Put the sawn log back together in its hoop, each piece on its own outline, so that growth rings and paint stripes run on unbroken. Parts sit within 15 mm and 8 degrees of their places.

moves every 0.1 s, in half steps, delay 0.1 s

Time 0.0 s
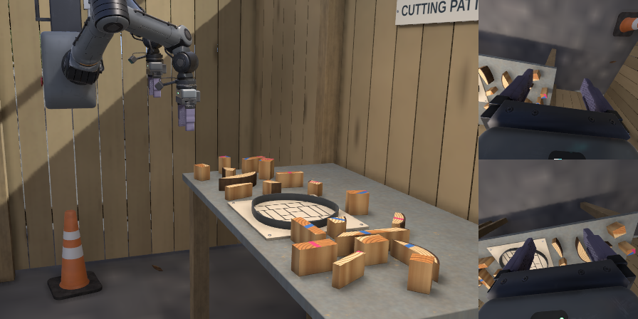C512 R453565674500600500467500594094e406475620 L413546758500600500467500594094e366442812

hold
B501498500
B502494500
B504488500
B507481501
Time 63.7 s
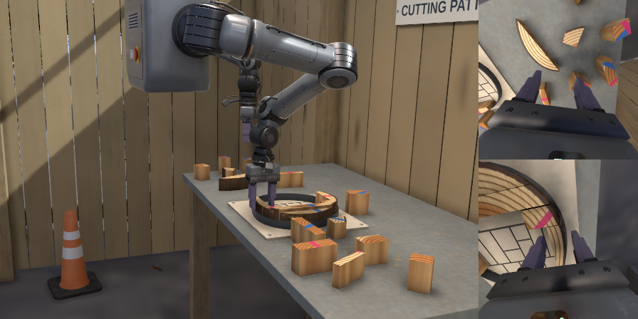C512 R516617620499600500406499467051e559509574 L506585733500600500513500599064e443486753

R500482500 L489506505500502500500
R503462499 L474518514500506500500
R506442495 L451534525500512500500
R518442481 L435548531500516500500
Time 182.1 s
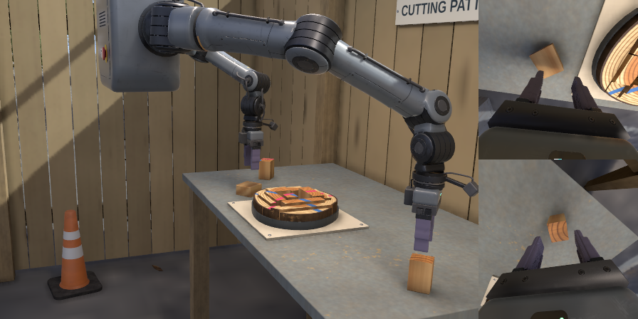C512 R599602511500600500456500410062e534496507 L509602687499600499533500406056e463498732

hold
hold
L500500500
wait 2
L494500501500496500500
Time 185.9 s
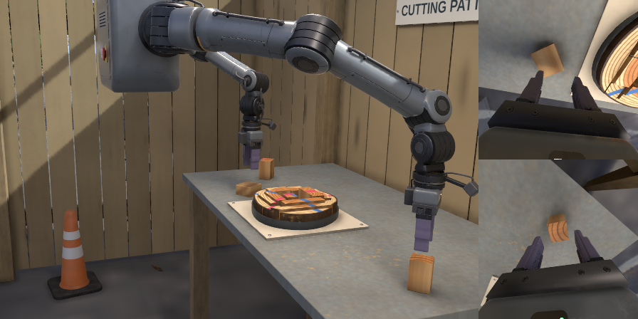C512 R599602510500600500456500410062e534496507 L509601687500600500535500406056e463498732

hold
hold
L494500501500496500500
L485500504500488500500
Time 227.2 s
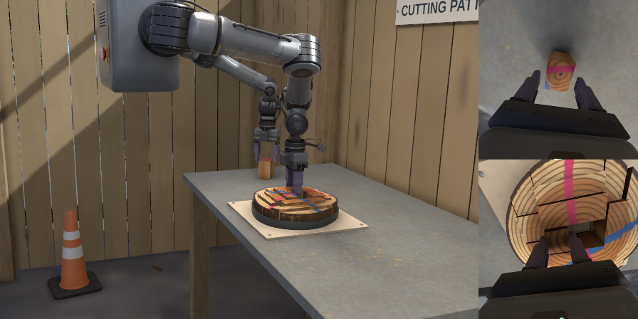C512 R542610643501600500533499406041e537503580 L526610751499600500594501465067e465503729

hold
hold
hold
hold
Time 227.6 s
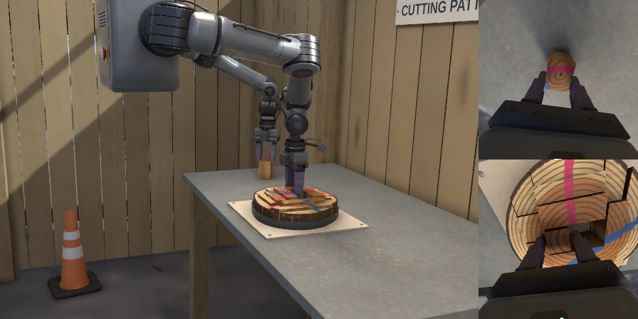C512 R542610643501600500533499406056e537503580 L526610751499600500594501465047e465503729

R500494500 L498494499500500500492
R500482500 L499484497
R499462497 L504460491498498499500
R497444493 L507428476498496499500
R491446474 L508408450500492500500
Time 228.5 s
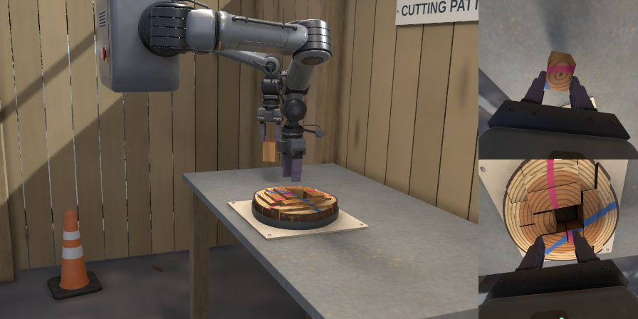C512 R537598629501600500533500406056e543494562 L529586731500600501597500477047e462489734

R455500377e506496441 L523494370500480500500e547490467
R454502376e502496390 L523500370500480500500e553492461
R455500377 L522502372500478500500e556494453
R456500380 L525500372498478499500e557500449
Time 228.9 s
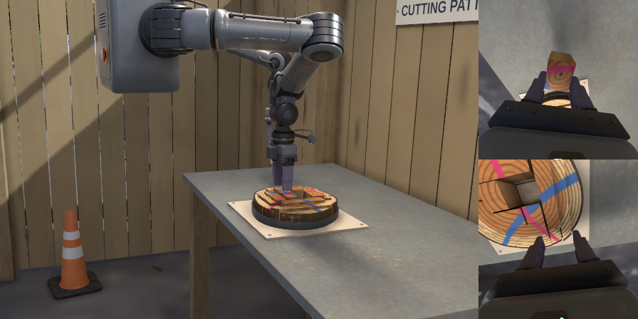C512 R527598602501600500533500406056e544493537 L535584702500600501600500492047e473487725

R460502392 L524502373499480502500e559494439
R467502414 L524500373500480500500e560496430
R475500437499500502500 L520500371500478500500e555506426
R489498466 L524496373498478499500
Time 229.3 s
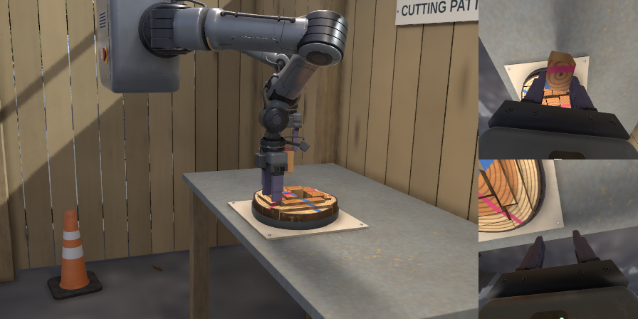C512 R519598580501600500533500406056e539492519 L539584673500600501600500508047e486487710

R496502488 L525502374500480500500e553494405
R499500497 L523502375500480500500e547492399
L523498378500480500500e540500399
R500500500 L520504393500482500500e528502403
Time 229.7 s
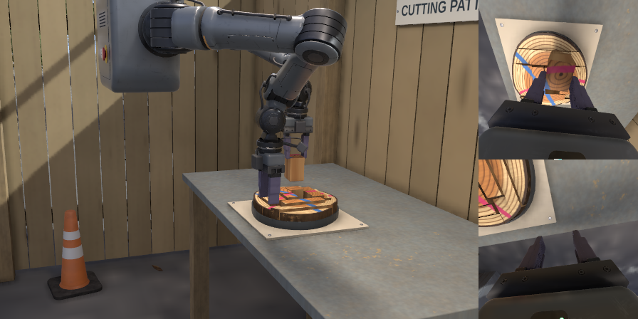C512 R518598577500600500533500406056e539492517 L545585645500600500597500524047e496487688

L513514417500486500500e520508421
L510514446498492499500
L505508475498496499500
L503500492
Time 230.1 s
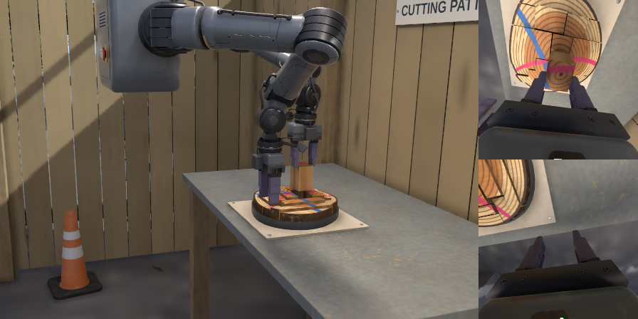C512 R518598577500600500533500406056e539492517 L548587629500600500594500533047e499489676

hold
hold
L500500500
hold
L500500500502500501500
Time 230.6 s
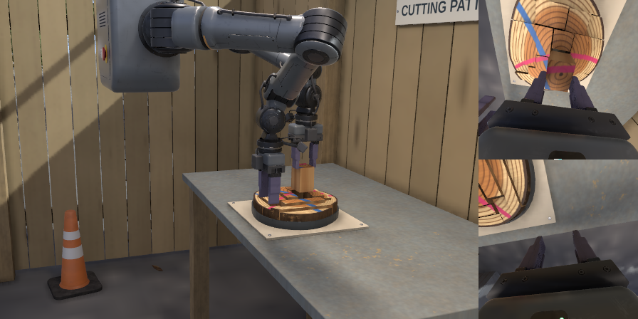C512 R518598578500600500533500406056e539492517 L548587628500600500594500533047e499489675

hold
hold
L502506501
L500514500
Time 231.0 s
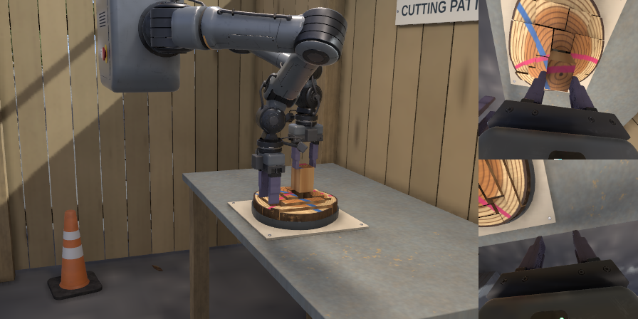C512 R518598577500600500533500406056e539492517 L548587628500600500594500533047e499489675

L500522500498500499500
L500528500
L499534502
L500538500
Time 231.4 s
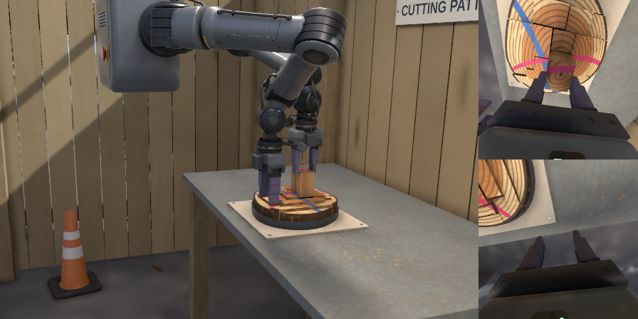C512 R518598578500600500533500406056e539492517 L548593628500600500594500533047e499494674

L500540500
L500538500
L500540500
L499538502
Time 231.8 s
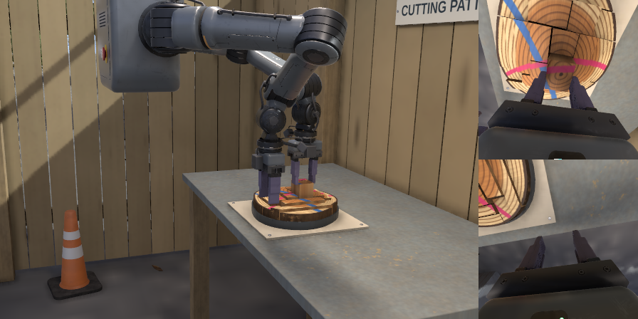C512 R518598577500600500533500406056e539492517 L548602628500600500594500533047e499499672

L499528502
L499518502
L499510502
L500504500
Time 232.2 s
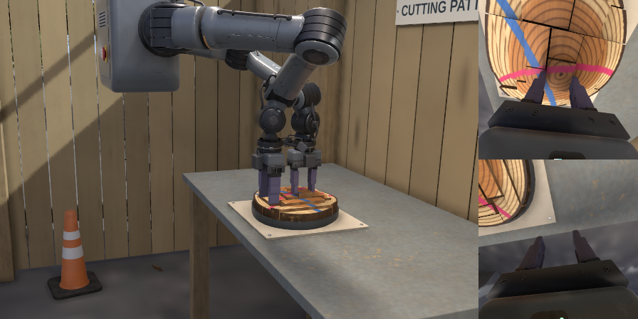C512 R518598578500600500533500406056e539492517 L547608629500600500594500533047e498503671

hold
hold
L500502500500500500515
hold
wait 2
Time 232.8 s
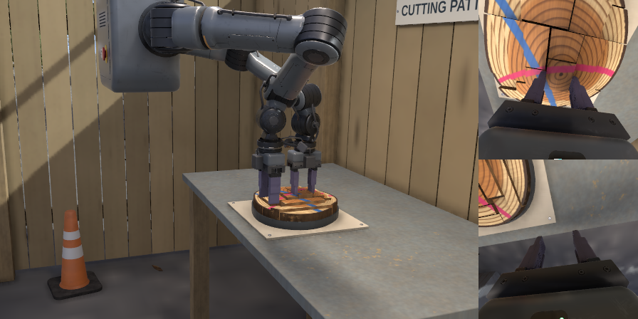C512 R518598578500600500533500406056e539492517 L548608629500600500594500533047e498503670

hold
hold
L502494501
L500484500
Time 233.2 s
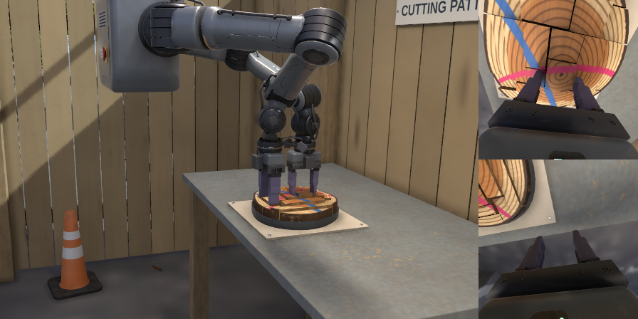C512 R518598577500600500533500406056e539492517 L548607629500600500594500533062e498503671

L495460504
L486430510e500444539
L466420521
L442430535
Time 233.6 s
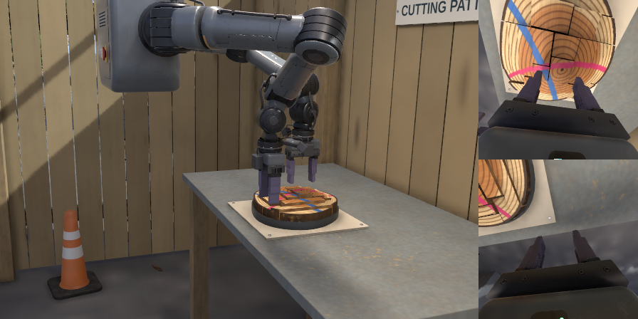C512 R518598577500600500533500406056e539492517 L545596630500600500594500533062e499496675

L418456548
L399480559
L388496564
Re501500498 L387500566e451492593
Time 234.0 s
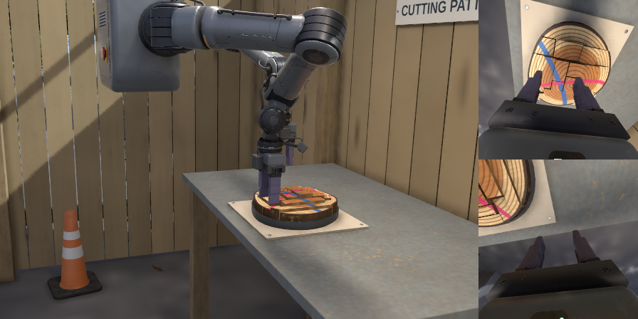C512 R518598578500600500533500406056e539492517 L523588643500600500594500533062e491488702

L387502566e447488588
L387502566
L391502564
L398502561
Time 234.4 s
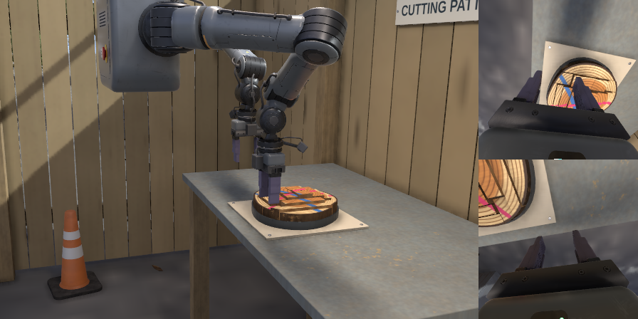C512 R518598578500600500533500406056e539492517 L501588656500600500594500533062e481487716

L416500549
L440500534
L466500518
L485500507
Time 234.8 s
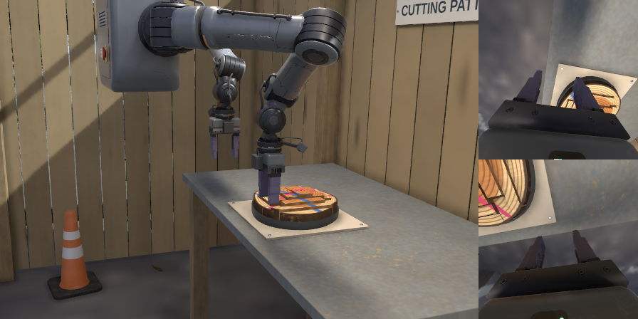C512 R518598578500600500533500406056e539492517 L485588666500600500594500533062e468487729

hold
hold
L500500500
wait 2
L502500501501500498500
hold
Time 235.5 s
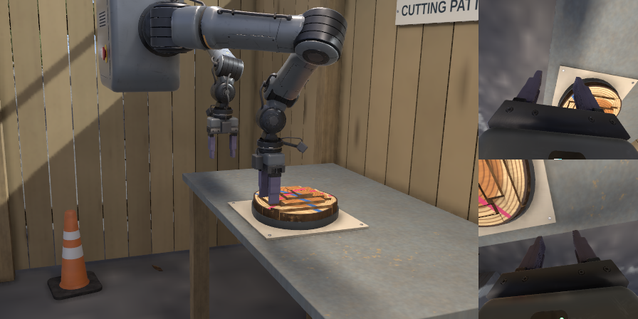C512 R518598578500600500533500406056e539492517 L484588666500600500594500533062e467487730

L500500500
hold
hold
hold
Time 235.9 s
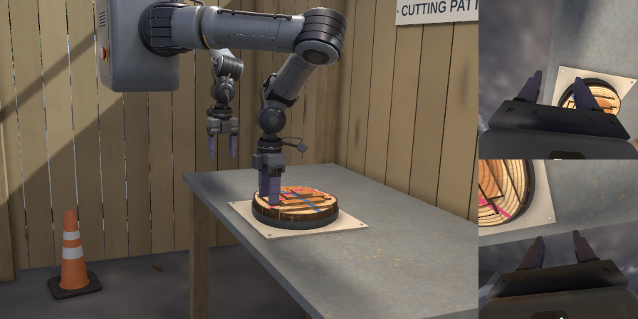C512 R518598578500600500533500406056e539492517 L484588666501600500594499533062e467487730

hold
hold
hold
hold
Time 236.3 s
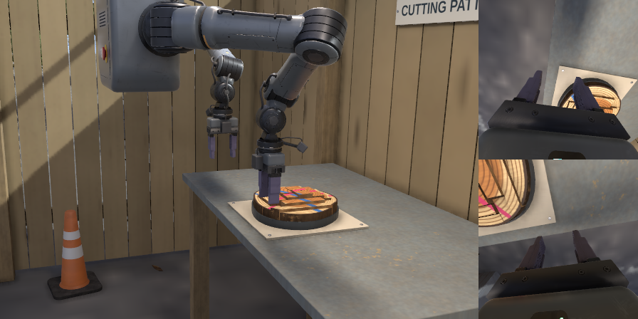C512 R518598578500600500533500406056e539492517 L484588666501600500594499533062e467487730

done
